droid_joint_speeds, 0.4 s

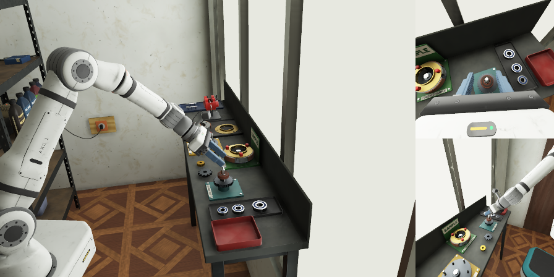R joints -54 33 99 -67 39 -73, 544 440 129, 71 -1 -70, -2 -100 0, 51. Torso joints 504. Camera 635 -608 700, -11 90 -43, 99 10 -5

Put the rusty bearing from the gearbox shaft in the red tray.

[0.02, 0.01, 0.01, -0.03, -0.02, 0.02, 0.54, 0.000]
